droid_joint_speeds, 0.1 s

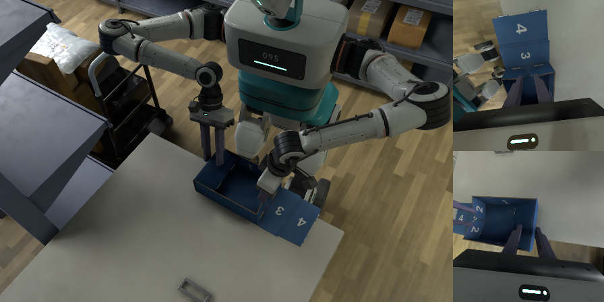R joints 108 38 -100 135 -107 74 -69, 401 -75 906, 43 17 -88, -11 -96 -24, 37. L joints 120 36 -118 103 120 -66 139, 444 114 909, -2 -22 -98, 99 -12 1, 31. Torso joints 280. Base. Camera 946 321 1879, -49 -31 -81, -44 89 -8

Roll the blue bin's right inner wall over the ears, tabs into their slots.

[0.05, -0.63, -0.22, -0.32, 0.14, 0.33, 0.07, 0.71, 0.00, 0.00, 0.00, 0.00, 0.00, 0.00, 0.00, 0.75, -0.002, 0.000, 0.000, 0.00]
